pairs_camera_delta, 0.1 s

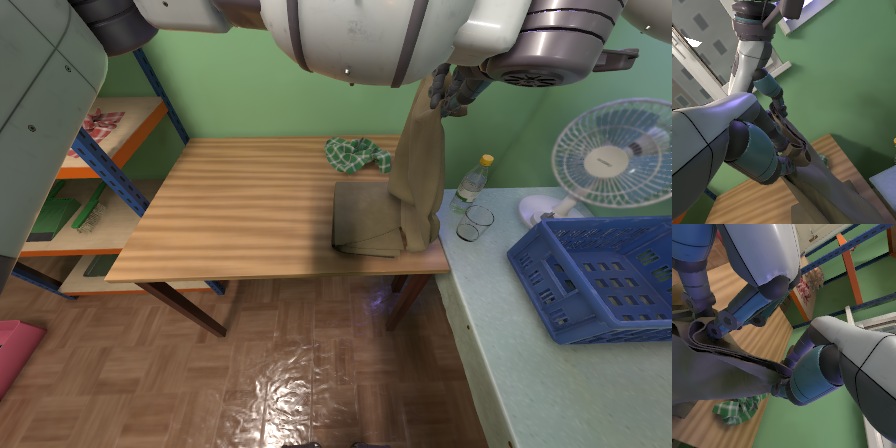R 204 -349 511, 0 18 98, -100 2 0, 0, tips 25 44 155, 30 65 155, 11 61 155. L 206 -232 451, -1 24 97, 2 97 -24, 0, tips 22 -44 154, 31 -64 155, 5 -59 153. Base. Head 0 52. Camera 1385, 0 -62 -78

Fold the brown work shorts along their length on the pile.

R: position x=-11 y=+4 z=+10 rotation rx=+0.0 ry=-0.1 rz=+0.0 thumb thumb_x=+0 thumb_y=+41 thumb_z=-18 index index_x=-1 index_y=-26 index_z=-12 middle middle_x=-4 middle_y=-13 middle_z=-7 | L: position x=-12 y=+3 z=+8 rotation rx=+0.0 ry=+0.0 rz=+0.1 grip=+1 thumb thumb_x=+4 thumb_y=-38 thumb_z=-17 index index_x=-3 index_y=+27 index_z=-13 middle middle_x=+2 middle_y=+10 middle_z=-6 | base forward=+0 left=+0 turn_left=+0.0
